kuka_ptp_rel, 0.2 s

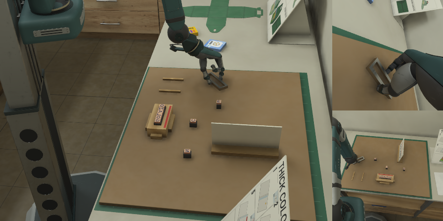R joints 4 65 107 -34 -34, 598 -44 27, 14 -34 -93, 93 38 0, 21, tips 15 21 124, 15 70 125, 6 44 69. Torso joints 841. Base. Camera 282 -1461 960, 7 80 -59, 99 -13 -6

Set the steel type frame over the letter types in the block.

PTP_REL {A1 -0.51, A2 0.81, A3 1.12, A4 -4.54, A5 -6.58}
GRIP(5.3)
